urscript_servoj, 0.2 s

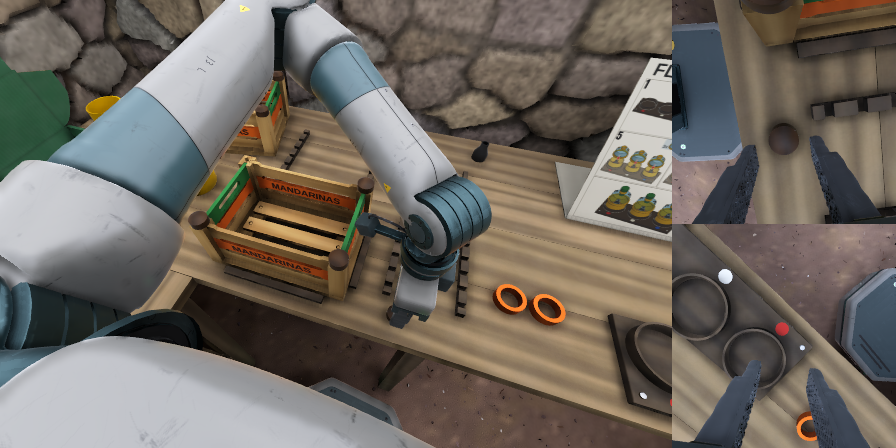R joints 97 84 -75 131 -75 106 9, 384 -443 217, 0 0 -100, -65 76 0, 46. L joints 99 10 -107 135 -94 73 40, 343 -2 56, 0 0 -100, 100 9 0, 52. Torso joints 683. Base. Head 24 53. Camera 122 27 559, 54 24 -80, 40 -92 0
servoj([1.6992, 1.4648, -1.3132, 2.2782, -1.3069, 1.8480, 0.1494]) # right
rq_move(164) # right
servoj([1.7284, 0.1758, -1.8634, 2.3552, -1.6482, 1.2762, 0.6924]) # left
rq_move(152) # left
set_torso([0.683])
set_base([0.000, 0.000, 0.0000])
set_head([0.4122, 0.9319])

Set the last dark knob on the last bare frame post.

servoj([1.6983, 1.4602, -1.3130, 2.2796, -1.3067, 1.8468, 0.1554]) # right
servoj([1.7292, 0.1800, -1.8638, 2.3595, -1.6489, 1.2764, 0.6926]) # left
set_base([0.000, 0.000, 0.0003])
